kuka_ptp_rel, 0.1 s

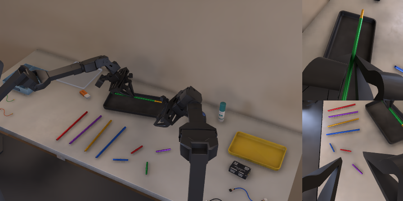R joints 25 7 99 38 66 97, 397 -186 151, -6 59 -81, 100 9 -1, 45. L joints 35 55 35 21 65 133, 569 37 64, 16 -51 -84, -97 -23 -5, 8. Camera -547 -661 1144, 67 36 -65, 47 -88 -1

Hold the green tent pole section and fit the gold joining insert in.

L: PTP_REL {A1 0.00, A2 0.16, A3 0.11, A4 -0.01, A5 -0.58, A6 -0.25}
L: GRIP(2.6)
